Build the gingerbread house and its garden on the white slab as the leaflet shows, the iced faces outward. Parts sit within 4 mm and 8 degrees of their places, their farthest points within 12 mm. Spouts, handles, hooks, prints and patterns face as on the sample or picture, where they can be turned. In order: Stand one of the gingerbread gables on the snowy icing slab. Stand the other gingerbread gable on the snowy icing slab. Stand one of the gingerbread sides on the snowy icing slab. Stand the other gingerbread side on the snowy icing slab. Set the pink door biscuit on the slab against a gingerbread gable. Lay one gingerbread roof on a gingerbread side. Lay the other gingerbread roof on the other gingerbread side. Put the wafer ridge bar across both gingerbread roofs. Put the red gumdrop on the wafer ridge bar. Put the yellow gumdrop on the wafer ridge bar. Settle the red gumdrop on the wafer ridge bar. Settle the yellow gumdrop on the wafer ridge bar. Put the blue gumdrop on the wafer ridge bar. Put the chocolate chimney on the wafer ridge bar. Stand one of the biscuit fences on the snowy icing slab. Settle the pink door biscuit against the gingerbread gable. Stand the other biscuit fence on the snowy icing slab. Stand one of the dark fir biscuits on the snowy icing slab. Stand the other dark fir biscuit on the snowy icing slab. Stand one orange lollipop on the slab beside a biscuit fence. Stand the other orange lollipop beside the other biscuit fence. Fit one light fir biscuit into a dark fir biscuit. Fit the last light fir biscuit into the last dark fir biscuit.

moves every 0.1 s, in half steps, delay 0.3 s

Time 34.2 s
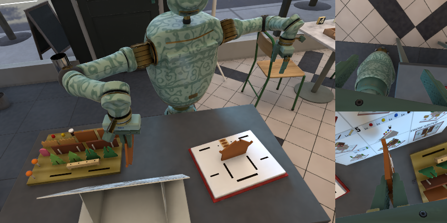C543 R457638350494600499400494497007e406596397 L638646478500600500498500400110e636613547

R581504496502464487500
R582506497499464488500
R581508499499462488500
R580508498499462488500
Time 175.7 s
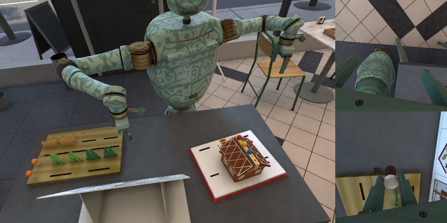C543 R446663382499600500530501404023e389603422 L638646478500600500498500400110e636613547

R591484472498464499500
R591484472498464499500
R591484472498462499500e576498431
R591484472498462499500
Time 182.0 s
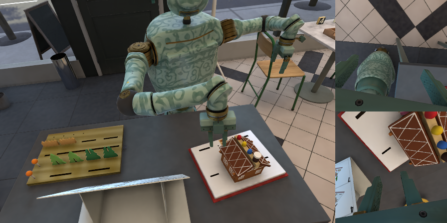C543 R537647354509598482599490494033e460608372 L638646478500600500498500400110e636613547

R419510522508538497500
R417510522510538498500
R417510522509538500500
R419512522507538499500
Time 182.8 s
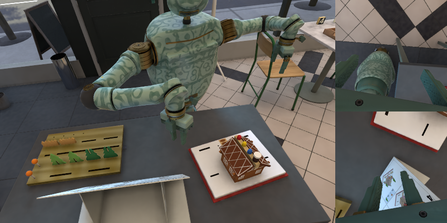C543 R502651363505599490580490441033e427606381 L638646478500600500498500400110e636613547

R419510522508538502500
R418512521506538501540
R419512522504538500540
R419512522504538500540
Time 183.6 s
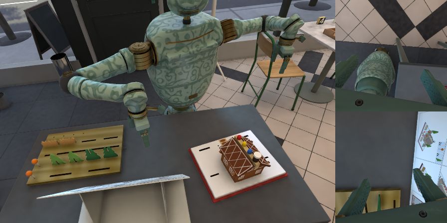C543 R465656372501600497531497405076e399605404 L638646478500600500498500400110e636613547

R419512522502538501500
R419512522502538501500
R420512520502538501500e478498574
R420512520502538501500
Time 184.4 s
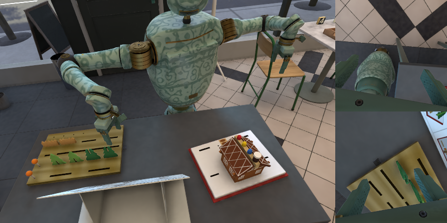C543 R431661381500600500474500403079e385602437 L638646478500600500498500400110e636613547

R420514520500538500500e500502552
R420514520500538500500e502500544
R420514520499538502500e503500542
R419514522499538502500e504502536
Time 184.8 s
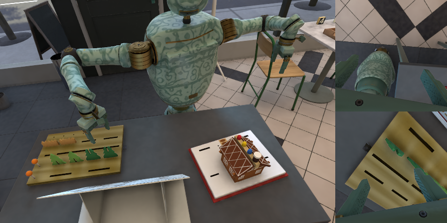C543 R414664385500600501448501415079e384602450 L638646478500600500498500400110e636613547

R422514521500538500500e503502529
R422512521500538500500e503502524
R420514520500538500500e503504517
R420514520502538501500e503506517
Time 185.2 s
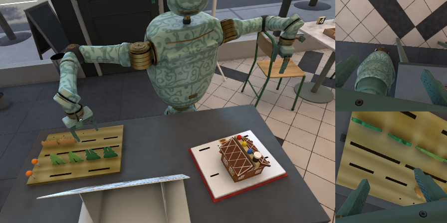C543 R396668389500600500425500433079e385602460 L638646478500600500498500400110e636613547

R420514520501538503500
R422516521499538502500
R425518520500536500500
R433524517500532500500
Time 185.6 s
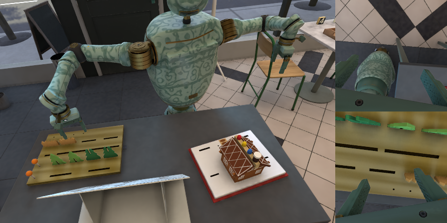C543 R381670393501600501411501454079e385603464 L638646478500600500498500400110e636613547

R457534509499520502500e498520495
R479536505499510502500e498524495
R493524501e500514496
Re501504498
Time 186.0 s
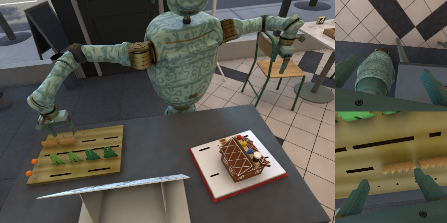C543 R363675398501600501402501483079e385604464 L638646478500600500498500400110e636613547

hold
hold
R502508501
R504518500
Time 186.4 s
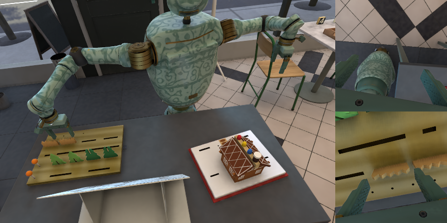C543 R360681398501600501401501487079e385607463 L638647478500600500498500400110e636614547

R503520499
R500518500
R500518500
R500516500
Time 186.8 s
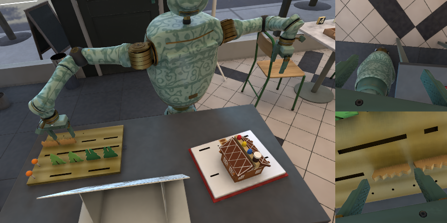C543 R361682398500600500401501487079e385608463 L638646478500600500498500400110e636614547

R500516500
R500514500
hold
R499502502
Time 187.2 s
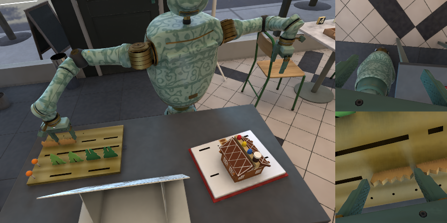C543 R361686398500600501401501487079e385609462 L638646478500600500498500400110e636614547

R499500502500500500495
hold
R500498500
hold
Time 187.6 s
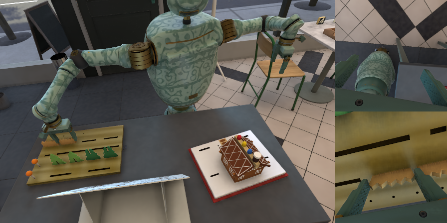C543 R361688398500600500401500487079e385610462 L638646478500600500498500400110e636614547

hold
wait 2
R500484500e500498504
R500468500e501492507
R502454501e500482509
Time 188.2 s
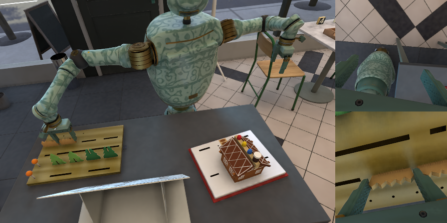C543 R361688398500600501401500487076e385610462 L638646478500600500498500400110e636614547

R513450497e500476509
R546462490e501474507
R581482483500498500500e501480503
R599490479500496500500e500482496
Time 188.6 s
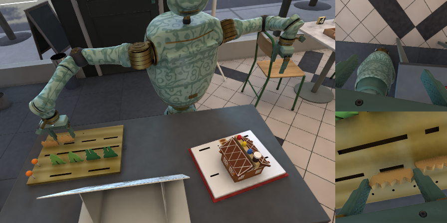C543 R361681398500600500401500487076e385608463 L638646478500600500498500400110e636613547

R603492479500496500500e498484490
R605494480500496500500e498486479
R605494480e497488471
R607492480501496498500e496490464
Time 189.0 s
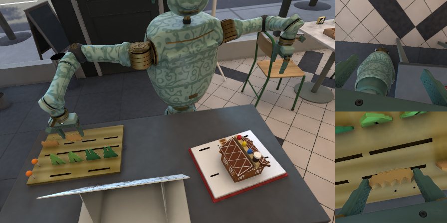C543 R378676394500600500401500485076e385603464 L638646478500600500498500400110e636613547

R607490480e496490460
R606490482501496498500e497492449
R606488482500496500500e499496441
R606488482498496499500e502498434
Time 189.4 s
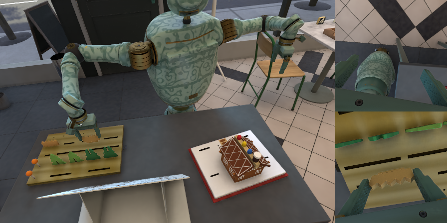C543 R401675390499600501402499483076e384600459 L638646478500600500498500400110e636613547

R607490485499496497500e507504425
R606490487501496498500e512510416
R606492487
R607496489501496498500
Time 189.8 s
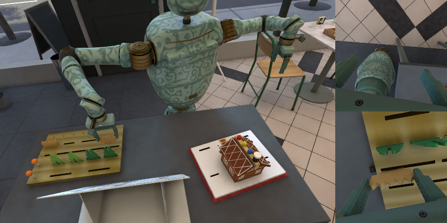C543 R421673387499600500402499480076e384599446 L638646478500600500498500400110e636613547

R608498490
R607502489498496499500
R606504491
R607506494501496498500
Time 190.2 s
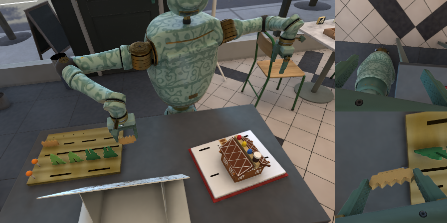C543 R447671384499600501403499477076e388601427 L638646478500600500498500400110e636613547

R608506495
R608506495499498497500e581522411
R606508498499496497500e588516419
R606508500
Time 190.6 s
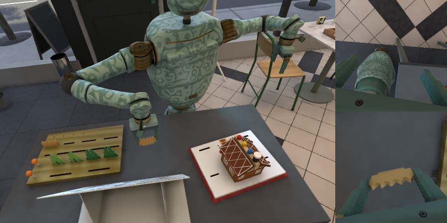C543 R470673382499600501403499475076e399608405 L638646478500600500498500400110e636613547

R606508498500496500500
R606506498
R606504500501496498500
R605502502
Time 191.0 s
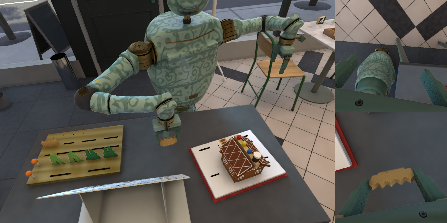C543 R493674382499600501404500473076e418612386 L638646478500600500498500400110e636613547

R605504502499496497500
R598508501
R588514500
R556526500498498499500
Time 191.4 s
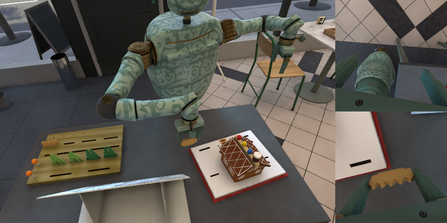C543 R516676382499600502405500470076e441615376 L638646478500600500498500400110e636613547

R525534499
R504524500
R498506499501500498500
hold
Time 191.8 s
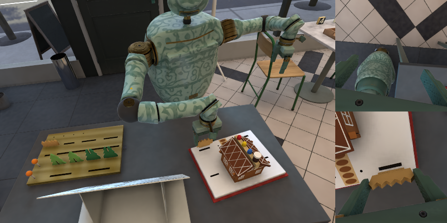C543 R532680382499600501405499469076e460617373 L638647478500600500498500400110e636613547

R498500499
hold
R498508499
R497514501498500499500
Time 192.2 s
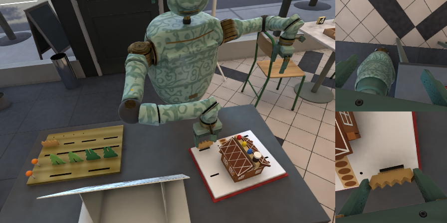C543 R532682382500600501405500469076e460619374 L638646478500600500498500400110e636613547

R497518501
R500518500
R500516500
R500514500
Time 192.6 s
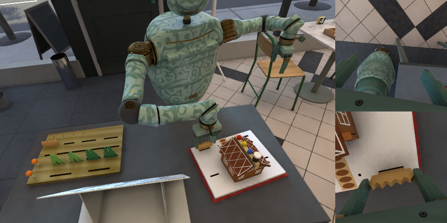C543 R531684382500600501405500469076e460621374 L638646478500600500498500400110e636613547

R498510499
hold
hold
R500502500500500500510
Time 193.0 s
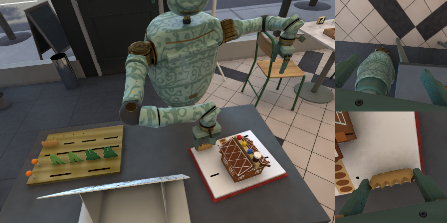C543 R532687382500600501405500468076e460623374 L638646478500600500498500400110e636613547

hold
hold
hold
hold
hold
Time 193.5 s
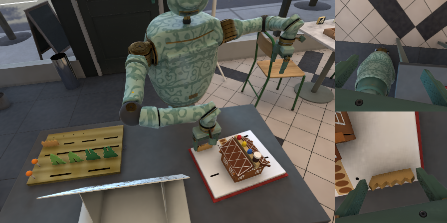C543 R532688382500600501405500468086e460623375 L638646478500600500498500400110e636613547

R497480501
R500462500498500499500
R509456500493500496500
R520462501487500495460
R534478499479500494460
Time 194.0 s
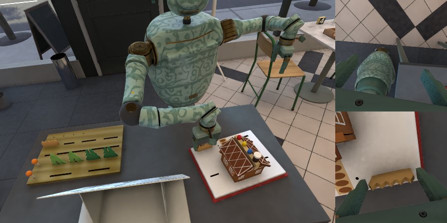C543 R531686382500600501405500468086e460622374 L638647478500600500498500400110e636613547

R544490498471500492471e539502502
R549498500467500490500
R549498500467500490500
R547496500467500490500
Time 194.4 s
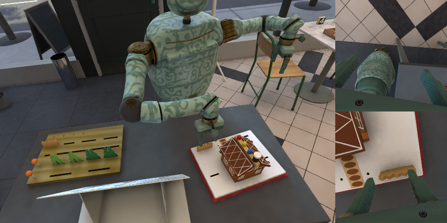C543 R536679382504600491405501469045e463618373 L638646478500600500498500400110e636613547

R547494500466500487500
R547494500468500488500
R547498500468500488500
R545508492471500490500
